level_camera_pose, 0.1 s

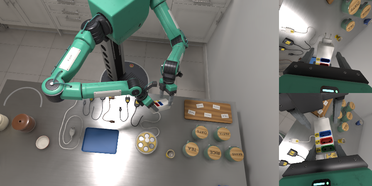R 104 975 359, 55 82 -19, 42 -46 -78, 58. L 176 972 400, -4 84 -54, 43 -47 -77, 78. Camera 1231, 2 91 41, 100 -2 0
R526744340555582481542454422058 L544743350496584446543453423078

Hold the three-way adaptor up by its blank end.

R526744340555581481542454422049 L544748347496584446543452423078
